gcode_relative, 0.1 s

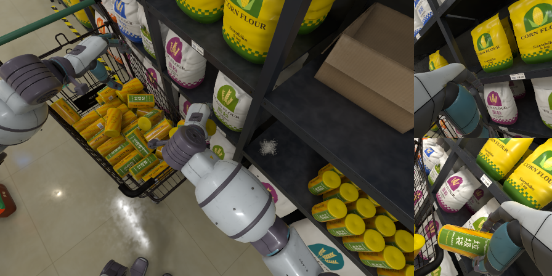R 684 -55 1027, 29 -6 -96, 93 24 27, 51, tips 21 21 153, 30 93 155, 6 93 154. L 684 228 1176, 48 -12 -87, -87 -23 -44, 96, tips 21 1 154, 30 -116 155, 6 -116 154. Base. Camera 348 -226 1675, 42 19 -89, 44 -90 2

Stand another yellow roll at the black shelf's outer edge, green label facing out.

T1 G91 G1 X-1.9 Y-27.8 Z-9.0 A-2.5 B-0.3 C0.5 S35.9
T2 G91 G1 X4.7 Y4.7 Z-4.2 A3.5 B4.5 C2.8 S96.3
